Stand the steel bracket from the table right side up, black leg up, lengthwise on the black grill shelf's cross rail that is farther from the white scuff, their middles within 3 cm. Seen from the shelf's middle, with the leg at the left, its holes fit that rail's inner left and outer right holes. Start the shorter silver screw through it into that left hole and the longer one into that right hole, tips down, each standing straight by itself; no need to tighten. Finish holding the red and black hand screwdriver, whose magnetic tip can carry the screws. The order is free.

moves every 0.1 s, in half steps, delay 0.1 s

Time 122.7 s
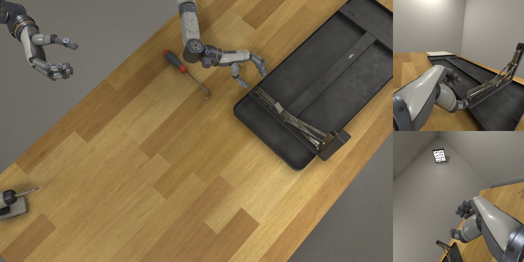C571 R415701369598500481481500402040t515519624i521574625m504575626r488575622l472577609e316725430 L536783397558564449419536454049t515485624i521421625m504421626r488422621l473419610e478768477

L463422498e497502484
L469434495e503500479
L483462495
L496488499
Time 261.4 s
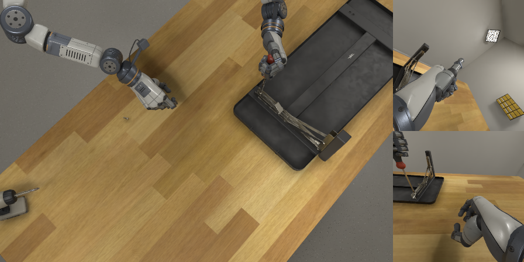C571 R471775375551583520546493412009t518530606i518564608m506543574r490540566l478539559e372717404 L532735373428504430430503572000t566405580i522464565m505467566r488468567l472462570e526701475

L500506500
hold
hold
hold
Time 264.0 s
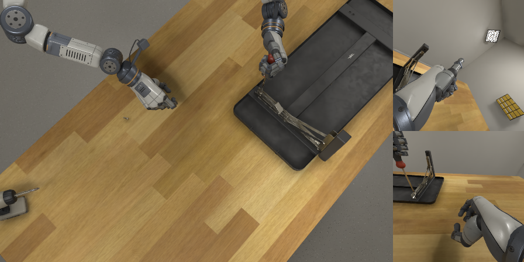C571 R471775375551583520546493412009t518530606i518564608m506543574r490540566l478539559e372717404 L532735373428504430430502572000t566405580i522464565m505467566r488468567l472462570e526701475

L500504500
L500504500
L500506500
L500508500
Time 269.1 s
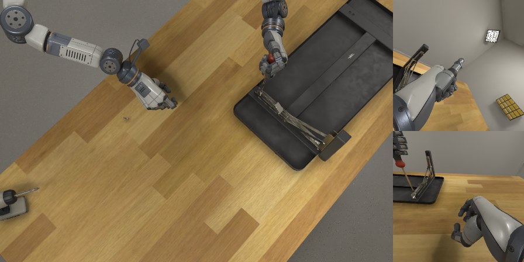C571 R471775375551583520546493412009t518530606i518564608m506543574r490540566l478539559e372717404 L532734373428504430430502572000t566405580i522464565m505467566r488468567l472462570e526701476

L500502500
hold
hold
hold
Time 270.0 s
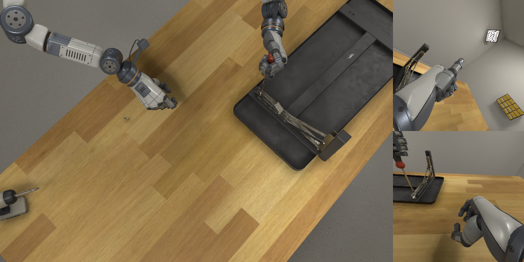C571 R471775375551583520546493412009t518530606i518564608m506543574r490540566l478539559e372717404 L532735374428504430430502572000t566405580i522464565m505467566r488468567l472462570e526701476

L500502500
L500502500
L500502500
hold
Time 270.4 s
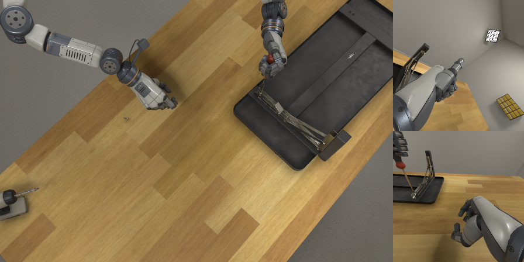C571 R471775375551583520546493412009t518530606i518564608m506543574r490540566l478539559e372717404 L532735374428504430430502572000t566405580i522464565m505467566r488468567l472462570e526701475

hold
hold
hold
L500500500
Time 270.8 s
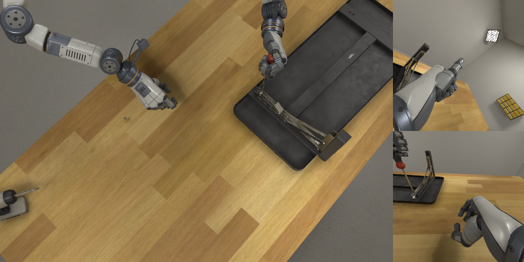C571 R471775375551583520546493412009t518530606i518564608m506543574r490540566l478539559e372717404 L532735374428504430430503572000t566405580i522464565m505467566r488468567l472462570e526701475

L500498498
hold
hold
L500496500
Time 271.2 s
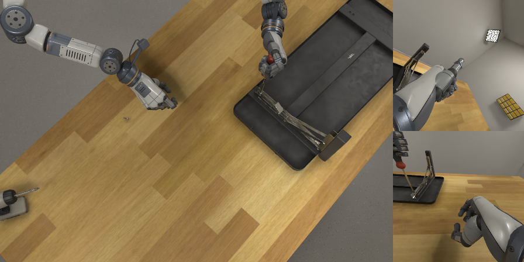C571 R471775375551583520546493412009t518530606i518564608m506543574r490540566l478539559e372717404 L532735373428504430430502572000t566405580i522464565m505467566r488468567l472462570e526701475

hold
hold
hold
L500502500
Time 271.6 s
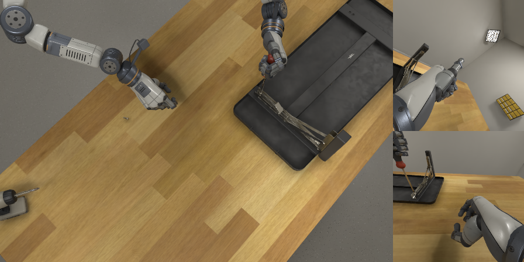C571 R471775375551583520546493412009t518530606i518564608m506543574r490540566l478539559e372717404 L532735373428504430430502572000t566405580i522464565m505467566r488468567l472462570e526701475

L500504500
L500504502500504500500
L498504502500506500500
L497504505500512500500
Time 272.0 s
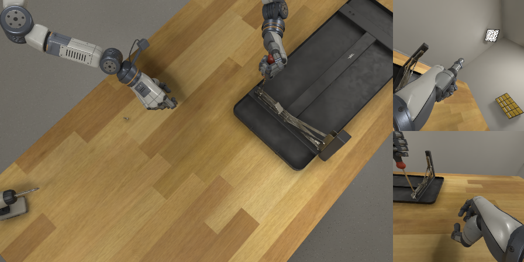C571 R471775375551583520546493412009t518530606i518564608m506543574r490540566l478539559e372717404 L532735374427504432432503573000t566405580i522464565m505467566r488468567l472462570e526702475

L495502505500516500500
L495502505500518500500
L495502507500520500500
L497502507500520500500
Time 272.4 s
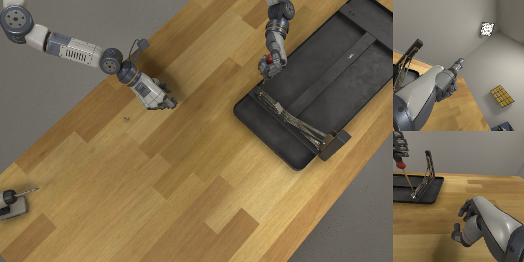C571 R471775375551583520546493412009t518530606i518564608m506543574r490540566l478539559e372717404 L531735375419504441441503581000t566405580i522464565m505467566r488468567l472462570e526703473

L497502507500518500500
L499504504500512500500
hold
hold
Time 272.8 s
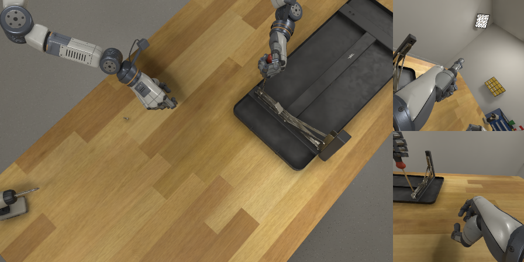C571 R471775375551583520546493412009t518530606i518564608m506543574r490540566l478539559e372717404 L530735377413505450450503587000t566405580i522464565m505467566r488468567l472462570e526707470

hold
L498502498
L496502499
L496502501498506502500
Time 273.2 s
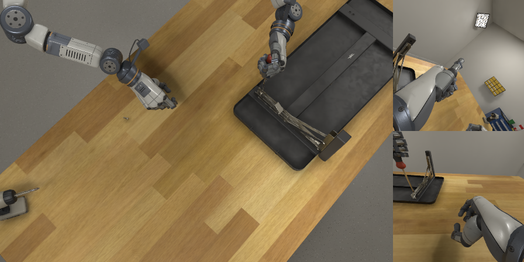C571 R471775375551583520546493412009t518530606i518564608m506543574r490540566l478539559e372717404 L529735377413505450450503587000t566405580i522464565m505467566r488468567l472462570e526707471

L496502503498512502500
L497502505500516502500
L495502507500520500500l500500498
L495502507500520500500
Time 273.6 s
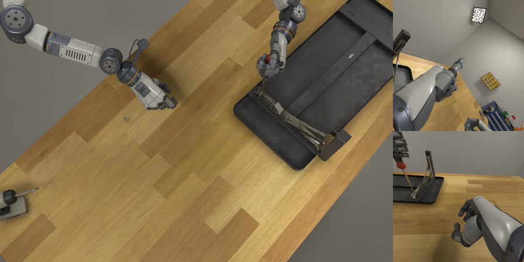C571 R471775375551583520546493412009t518530606i518564608m506543574r490540566l478539559e372717404 L528735378409505459459502591000t566405580i522464565m505467566r488468567l472462570e526709468

L497502507500518502500
L499502504498510502500
hold
hold
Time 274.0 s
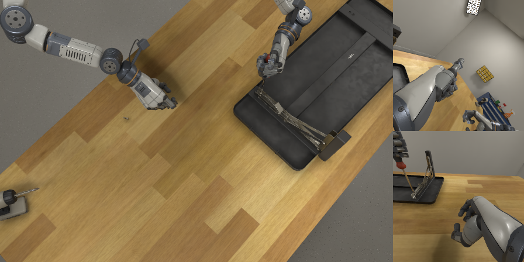C571 R471775375551583520546493412009t518530606i518564608m506543574r490540566l478539559e372717404 L528735380405505469469502595000t566405580i522464565m505467566r488468567l472462570e525713464

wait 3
L500500500
hold
L500498498
hold
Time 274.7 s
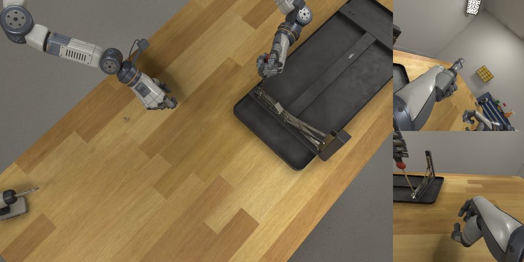C571 R471775375551583520546493412009t518530606i518564608m506543574r490540566l478539559e372717404 L528735380405505469469502595000t566405580i522464565m505467566r488468567l472462570e525713464

L500498500
L500496500
hold
hold
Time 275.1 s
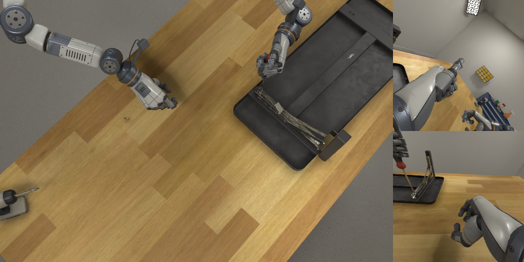C571 R471775375551583520546493412009t518530606i518564608m506543574r490540566l478539559e372717404 L528735379405504469469502595000t566405580i522464565m505467566r488468566l472462570e525712464

hold
hold
L502498500
hold
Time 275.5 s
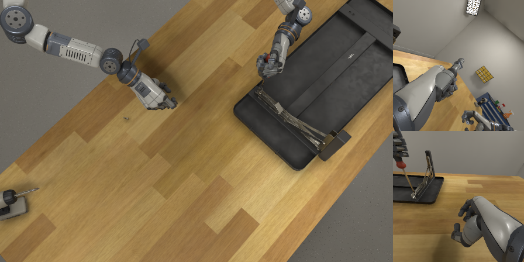C571 R471775375551583520546493412009t518530606i518564608m506543574r490540566l478539559e372717404 L528735379405504468469503595000t566405580i522464565m505467566r488468566l472462570e525712464

hold
L500498502
hold
hold
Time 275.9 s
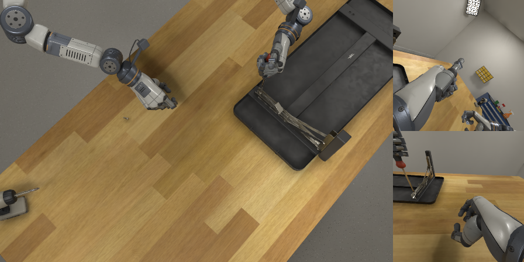C571 R471775375551583520546493412009t518530606i518564608m506543574r490540566l478539559e372717404 L528734380405504468469503595000t566405580i522464565m505467566r488468566l472462570e525712464

hold
L502502498
L502504498500496498500
L501502496500490500500
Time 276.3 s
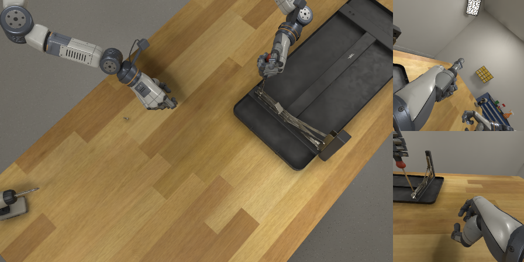C571 R471775375551583520546493412009t518530606i518564608m506543574r490540566l478539559e372717404 L528735379405504468468503595000t566405580i522464565m505467566r488468566l472462570e525713464

L503500495500484500500
L503500493500482500500
L503500493502480500500
L505500493502480500500
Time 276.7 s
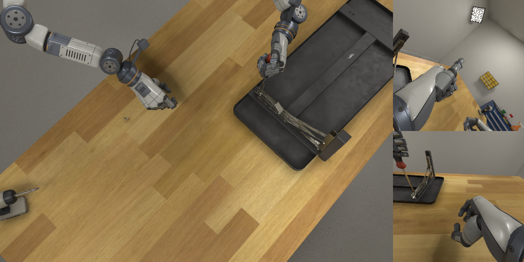C571 R471775375551583520546493412009t518530606i518564608m506543574r490540566l478539559e372717404 L529735378410504457457503590000t566405580i522464565m505467566r488468566l472462570e526710468

L505500493500480500500
L505500493500480500500
L505500493500482498500
L503498493500482498500
